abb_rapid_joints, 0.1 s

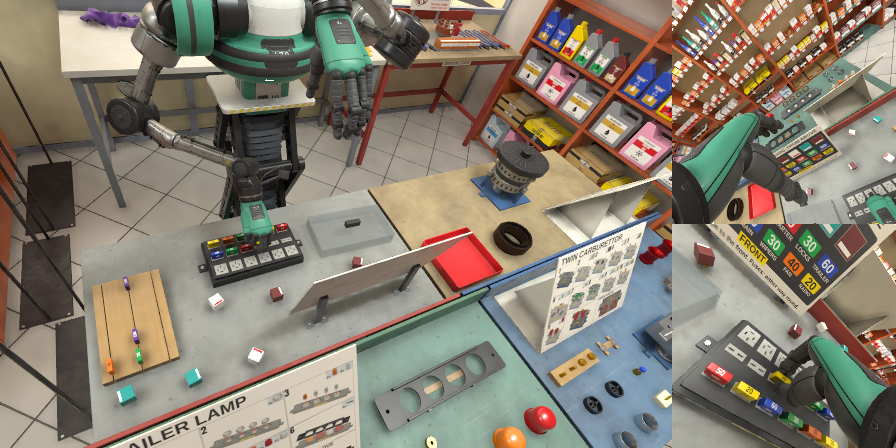R joints -6 32 -38 116 -10 -65 49, 359 -134 51, 3 -6 -100, 100 2 3, 4, tips 14 35 124, 20 54 125, 6 53 125, -10 43 56, -22 42 51. L joints 97 0 -59 76 52 -108 61, 489 -84 555, 0 0 -100, -100 0 0, 96, tips 15 12 123, 21 -106 124, 4 -106 125, -13 -107 122, -28 -104 102. Torso joints 440. Base. Camera 940 -365 871, -52 43 -74, 45 87 19
T_ROB_R: MoveAbsJ [-6.0,31.9,-37.5,116.1,-10.0,-65.4,48.7], vmax, fine, tool0;
T_ROB_R: g_MoveTo 3.5;
T_ROB_R: Set_thumb [14.2,34.9,123.7];
T_ROB_R: Set_index [20.1,53.7,124.8];
T_ROB_R: Set_middle [6.1,53.1,125.0];
T_ROB_R: Set_ring [-10.1,42.9,55.9];
T_ROB_R: Set_little [-22.1,42.1,51.0];
T_ROB_L: MoveAbsJ [97.0,0.3,-58.9,76.3,51.5,-108.3,61.1], vmax, fine, tool0;
T_ROB_L: g_MoveTo 96.0;
T_ROB_L: Set_thumb [15.1,12.0,123.1];
T_ROB_L: Set_index [21.1,-105.7,124.2];
T_ROB_L: Set_middle [4.0,-106.2,125.3];
T_ROB_L: Set_ring [-12.5,-106.9,121.6];
T_ROB_L: Set_little [-28.1,-104.4,102.2];
Set_torso [440.4];
Set_base [0.0,0.0,0.0];

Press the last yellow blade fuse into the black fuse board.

T_ROB_R: MoveAbsJ [-6.2,32.1,-37.4,116.6,-9.9,-65.7,48.6], vmax, fine, tool0;
T_ROB_R: g_MoveTo 5.1;
T_ROB_R: Set_thumb [13.8,34.7,123.6];
T_ROB_R: Set_index [18.9,55.3,124.9];
T_ROB_R: Set_middle [6.2,54.7,125.0];
T_ROB_R: Set_ring [-10.2,43.2,55.9];
T_ROB_R: Set_little [-21.6,41.6,51.3];
T_ROB_L: MoveAbsJ [97.1,0.2,-58.9,76.4,51.6,-108.4,61.2], vmax, fine, tool0;
